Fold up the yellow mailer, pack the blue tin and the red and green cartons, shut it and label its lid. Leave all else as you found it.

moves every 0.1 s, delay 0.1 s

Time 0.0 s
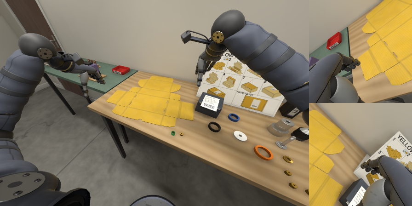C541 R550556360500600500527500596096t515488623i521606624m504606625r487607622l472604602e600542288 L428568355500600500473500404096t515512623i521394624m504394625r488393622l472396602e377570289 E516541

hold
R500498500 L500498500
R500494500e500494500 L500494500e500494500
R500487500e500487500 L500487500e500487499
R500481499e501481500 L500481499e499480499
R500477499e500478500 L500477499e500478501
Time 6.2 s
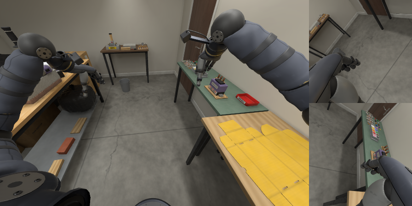C541 R550556361500600500527500596096t515488623i521606624m504606625r487607622l472604602e599541289 L428568355500600500474500404096t515512623i521394624m504394625r488393622l472396602e376570289 E516541

B573504551
B573504550
B573504550
B573504549
L499500500 B572504547
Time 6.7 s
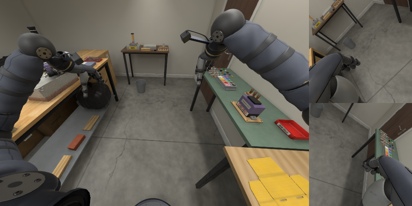C541 R550556361500600500527500596096t515488623i521606624m504606625r487607622l472604602e599541288 L428568355500600500473500404096t515512623i521394624m504394625r488393622l472396602e376570288 E516541

B569504545
B565503542
B561503539
B556503537
B551503534
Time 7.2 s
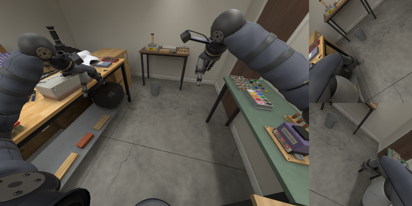C541 R550556360500600500527500596096t515488623i521606624m504606625r487607622l472604602e599541288 L428568355500600500473500404096t515512623i521394624m504394625r488393622l472396602e376570288 E516541

B545502528
B539502523
R501499498 B532501520
B524501516
R501499497 L501499498 B517501510
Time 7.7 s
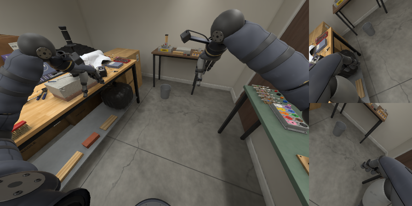C541 R550556360500600500526500596096t515488623i521606624m504606625r487607622l472604602e599541288 L428568355500600500473500404096t515512623i521394624m504394625r488393622l472396602e376570288 E516541

B509501506
B503501501
B500501497
B499501491
B499501484
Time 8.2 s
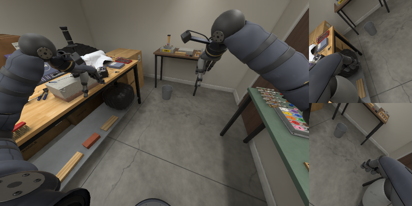C541 R550556361500600500527500596096t515488623i521606624m504606625r487607622l472604602e600541288 L428568355500600500473500404096t515512623i521394624m504394625r488393622l472396602e377570289 E516541

B498501476
R502500500 B498501469
L502499500 B498501463
B498501458
B498501451
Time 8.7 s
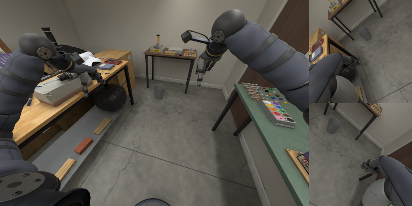C541 R551556360500600500527500596096t515488623i521606624m504606625r487607622l472604602e600541288 L428568355500600500473500404096t515512623i521394624m504394625r488393622l472396602e377570289 E516541

B498501446
R501500500 L501500500 B497501441
B497501436
B497501432
B497501428
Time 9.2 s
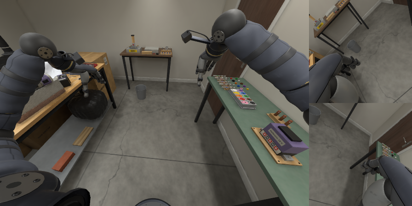C541 R551556360500600500527500596096t515488623i521606624m504606625r487607622l472604602e600541288 L428568355500600500473500404096t515512623i521394624m504394625r488393622l472396602e377570289 E516541

R501500499 B496501424
B496501421
B496501419
L501499499 B497502417
B497502415
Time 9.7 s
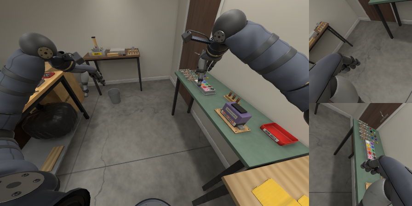C541 R551556360500600500527500596096t515488623i521606624m504606625r487607622l472604602e600541288 L428568355500600500473500404096t515512623i521394624m504394625r488393622l472396602e377570289 E516541

B497502414
B496502414
B496502414
B496502415
B497502416
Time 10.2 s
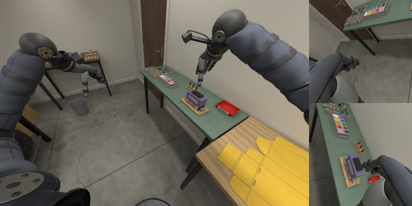C541 R551556360500600500527500596096t515488623i521606624m504606625r487607622l472604602e600541288 L428568355500600500473500404096t515512623i521394624m504394625r488393622l472396602e377570289 E516541

L500500500 B497502417
B497502418
B497502421
B498502424
B498502428
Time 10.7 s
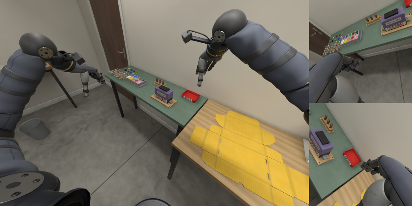C541 R551556360500600500527500596096t515488623i521606624m504606625r487607622l472604602e600541288 L429568356500600500473500404096t515512623i521394624m504394625r488393622l472396602e377570289 E516541

B498503431
L499500500 B498503435
B499503440
L499500499 B499503445
R499500500 B500503450
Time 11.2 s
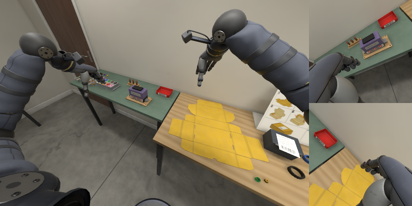C541 R551556360500600500527500596096t515488623i521606624m504606625r487607622l472604602e600542288 L428568356500600500473500404096t515512623i521394624m504394625r488393622l472396602e377570290 E516541

B500503456
B500503461
L499500500 B499503467
R499499500 B500503474
B500503481
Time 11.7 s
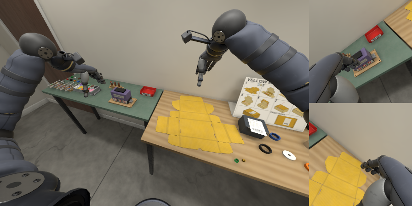C541 R551556360500600500527500596096t515488623i521606624m504606625r487607622l472604602e600541287 L428568355500600500473500404096t515512623i521394624m504394625r488393622l472396602e377570290 E516541

B500503487
R498500501 L498500500 B500503493
R499500500 L499500499
hold
hold
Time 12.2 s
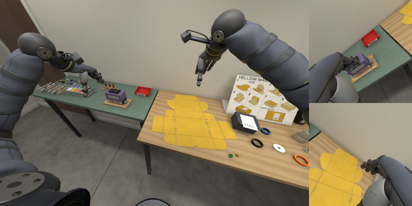C541 R550556361500600500527500596096t515488623i521606624m504606625r487607622l472604602e600541288 L428568355500600500474500404096t515512623i521394624m504394625r488393622l472396602e376570289 E516541

hold
B500500500 E495504
E476517
E451534
E436544
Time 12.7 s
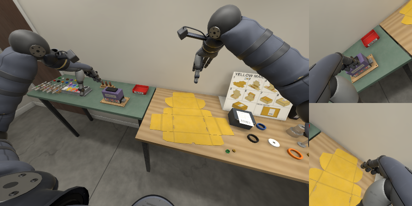C543 R544555363500600500522500598096t515488623i521606624m504606625r487607622l472604602e597541293 L422567352500600500478500402096t515512623i521394624m504394625r488393622l472396602e374569283 E513543

E444539
hold
hold
hold
hold
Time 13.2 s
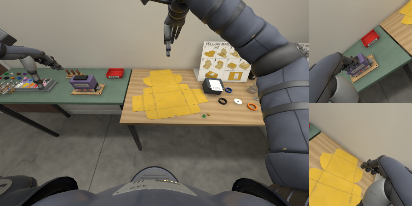C552 R514552371500600500500500600096t515488623i521606624m504606625r487607622l472604602e580538315 L397564333500600500500500400096t515512623i521394624m504394625r488393622l472396602e365566256 E500552

hold
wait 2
R516509501500496500500 L517507506500501500500
R533518503500493500500 L535513512500503500500
R548526506500490501500 L550518517500504500500
R555530507500489501500 L557520520500505501500
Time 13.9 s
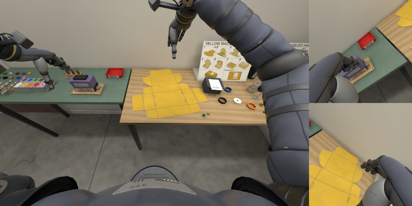C552 R522557372500600500493500600096t515488623i521606624m504606625r487607622l472604602e587541314 L406568337500600500498500400096t515512623i521394624m504394625r488393622l472396602e368569261 E500552

R557532506500488500500 L558521520500505501500
R554530505500488500500e542520473 L557521519500505500500
R553530504500488500500 L556522518500505499500
R554530505500488500500 L556522518500505499500
R555531505500488500500 L557521519501504500500
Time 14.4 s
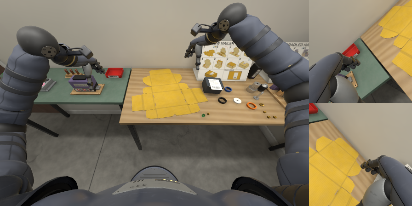C552 R551574375500600500471500596096t515488623i521606624m504606625r487607622l472604602e610554301 L436579347500600499489499401096t515512623i521394624m504394625r488393622l472396602e381578282 E500552

R555531506500488500500 L557521520501504500500
R554530505500488500500 L556521519500505500500
R550528505500489500500 L553520518500505500500
R541523504500491500500 L543517514501504500500
R529516503500493500500 L531512510
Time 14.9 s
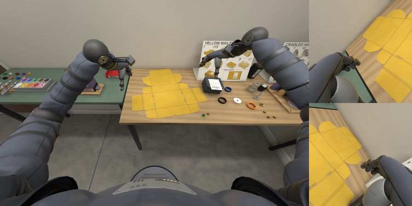C552 R578589378499600500452500587096t515488623i521606624m504606625r487607622l472604602e621562288 L465590357499600499481499402096t515512623i521394624m504394625r488393622l472396602e400585298 E500552

R515508501 L515506505501501499500
R504502500 L504502502
R499499500501500499500
hold
hold
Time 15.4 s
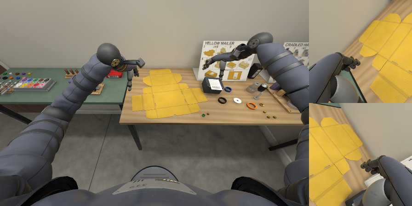C552 R584592379500600500447500585096t515488623i521606624m504606625r487607622l472604602e622563286 L471592360500600500479500402096t515512623i521394624m504394625r488393622l472396602e407587301 E500552

hold
Le493490501
Re501496500 Le486480501
L499499500500500500500e483475501
Le485475501
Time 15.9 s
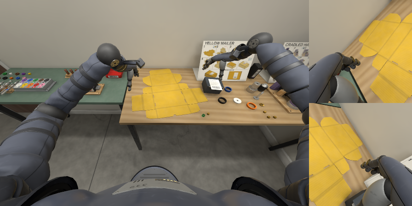C552 R584592379500600501447499585096t515488623i521606624m504606625r487607622l472604602e622563286 L471593359500600500479500402096t515512623i521394624m504394625r488393622l472396602e403583301 E500552

Le490481501
L500500500
hold
hold
R499501500t500501500i500499500m500499500r500499500 L500501500t500499500i500501500m500501500r500501500
R495510502499502500500t500503501r500497500l500498501 L504509504500497500500t500497501i500502501r500503500l500502501
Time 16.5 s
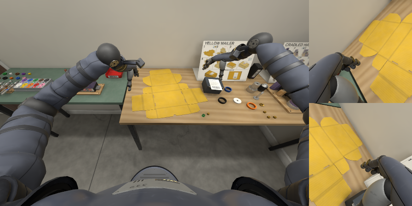C552 R584593379500600500447500585096t515488623i521606624m504606625r487607622l472604602e622562286 L471593359500600500479500402096t515512623i521394624m504394625r488393622l472396602e399575301 E500552

R490519504499505500500t500511503i500494502m500496501r500495500l500496502 L509519508499494500500t500489503i500506502m500504501r500505500l500504502
R487524506499507500500t500504501i500496501m500499500l500497502 L512524510499493500500t500495501i500504501m500501500
R487524507500507500500t500510502i500493502m500498500r500495500l500496502 L512524511500494500500t500489502i500507502m500502500r500505500l500504502
R487524507500507500500t500500499i500498500m500498499r500497500l500501500 L511524510500493500500t500501499i500500499m500502499r500503500l500499500
R487523506500507500500t500502499i500502499m500496500r500495500l500498501 L511524509500493500500t500499499i500498499m500504500r500505500l500502501
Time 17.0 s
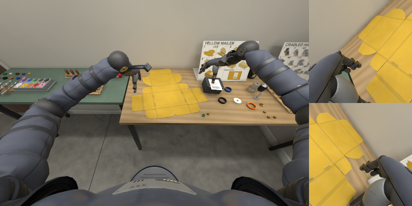C552 R579602381500600499455501589090t515496625i521598627m504604626r488601622l472601604e620566288 L475602363500600499488499401089t515503625i521403627m504396626r488399622l472400604e404579303 E500552

R487523506500507499500t500500499m500495500 L511524510500493500500t500500499m500505500r500504500l500499500
R487524506500507499500t500503499i500500498m500495500r500495500l500496502 L511523511500493500500t500497499i500501498m500505500r500505500l500504502
R487524507500507500500t500503500i500497498m500495500r500496500l501495502 L511524510499493500500t500497500i500503498m500505500r500504500l500505503
R487524507500507500500t500505500m500495500r500495500 L511523510500493500500t500495500i500504498m500505500r500505500l501507503
R487524506500507500500i500500499m500495500r500496500l500499501 L511524510500493500500i500501499m500505500r500504500l501503501
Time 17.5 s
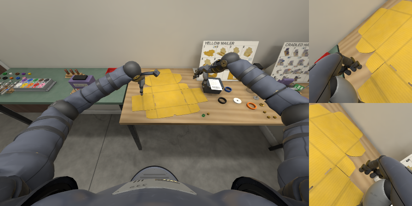C552 R572614385500600499467501594081t515500624i521594626m504597625r488594622l472597606e616571291 L481614369500600498501498400081t515500624i521406626m504403625r488406622l472403606e413585305 E500552

R487524506499507500500t500505500i500496500m500495500r500495500l500495502e490507507 L511525510500493500500t500495500i500505500m500505500r500505500l500505502
R487526506499507500500t500504500i500495500m500495500r500496500 L511526510500493500500t500496500i500505500m500505500r500504500
R487528506500506499500t500505500m500495500r500496500l500494502 L511528510500493500500t500495500i500505500m500505500r500504500l499503501e518507502
R489533505500505499500i500496500m500495500 L509533508500495500500i500503500m500505500e515508500
R493535504500504500500t500506500m500499500 L506535506500496500500t500494500i500503500m500501500l500501500
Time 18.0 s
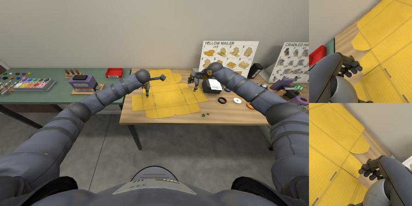C552 R566628388500600497479503598068t515506624i521588625m504589625r488588622l472590609e610576295 L487628374500600497514497401067t515494624i521412625m504411625r488412621l472411609e423590306 E500552

R496534501t500514500i500493500m500497500l500499500 L503534503t500487500i500508500m500503500
R499529500t500503500i500499500m500499500 L502528500t500501500i500501500m500501500
R500517500t500496500i500501500m500498500 L500517499
R500506500 L500506499
Lt500503500
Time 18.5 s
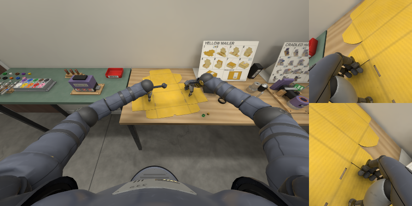C552 R564644389500600497482503598057t515513625i521584626m504586625r488587622l472588609e605583296 L489644376500600497517497402059t515489625i521416625m504414625r488413621l472412609e427595304 E500552

hold
R500500499 L500500500
R500502499 L500502500
R500503500 L500503500
R500503500 L500503500
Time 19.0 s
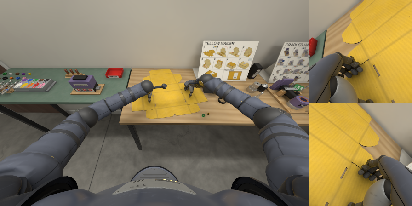C552 R564644389500600498482502598062t515508624i521585626m504585625r488587622l472588609e605583296 L489644376500600498517498402062t515492625i521415625m504414625r488413621l472412609e427596304 E500552

hold
Li500499500m500501500
hold
Rm500501500
R500503500i501500500 L500503500
R498504498 L498504498i501499500m500501501
R491504490 L493504491
R482504480m500500501 L486504482
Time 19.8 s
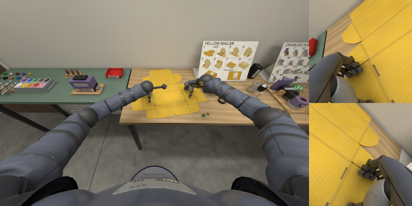C552 R564644389500600498483502598063t515508624i521586625m504586625r488587622l472588609e605583296 L489644376500600499517499402063t515492625i521415625m504414625r488413621l472412609e427596304 E500552

R477504473 L480504477498499500500
R475504470499499499500m500499501 L479504475m499502500
R474504471 L479504475i499500500e474502488
R474504473498499500500i499500500m500498501e502503496 L480504476499499500500m499503500
R473504474m501497500e500503498 L479504477
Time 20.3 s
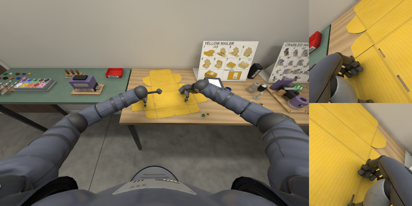C552 R553644377501600500482501598064t515508624i522586625m503588625r488587622l472588609e608586292 L481644366500600499518499402063t515492625i521414625m504414625r488413621l472412609e416598299 E500552

R472504474498500501500 L478504478
R472505472498502501500m502496500 L476504480m500502501
R475504470498503500500m503496500 L476504481498501500500
R480504467498504500500 L476504481498504500500i501500500
R486504464498506501500m503496500 L477504480498506500500m501501501
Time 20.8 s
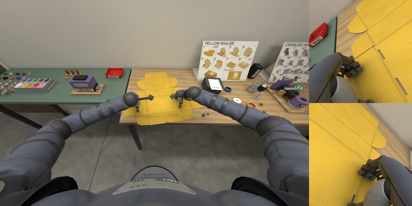C552 R541644364501600499486501599063t515508624i521586625m502587625r488587622l472588609e608589290 L469644355500600499518499402062t515492625i521414625m503415625r488413621l472412609e402598291 E500552

R492504462498507501500m503496501 L482504479498507500500m501500501
R497504463498507500500e506504490 L487504479498508500500
R499504466498506500500i501499500m501496501 L493504479498509500500
R500504471498505500500m500496500 L497504479498508500500
R501504481 L499504485498505500500
